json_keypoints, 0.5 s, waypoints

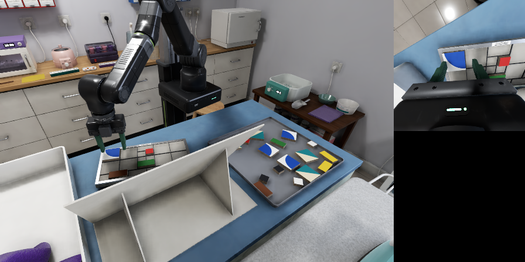R 314 -570 53, 0 0 -100, 47 88 0, 62. Base. Camera 944 -712 541, -62 52 -58, 64 77 1
{"arm": {"points": [314.2, -570.2, 173.5, 294.9, -606.3, 53.5, 333.3, -534.3, 53.4]}, "base": [0.0, 0.0, 0.000]}

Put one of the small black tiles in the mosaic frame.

{"arm": {"points": [392.5, -405.2, 179.1, 371.2, -423.2, 59.0, 414.1, -386.4, 59.2]}, "base": [0.2, 0.1, 0.000]}
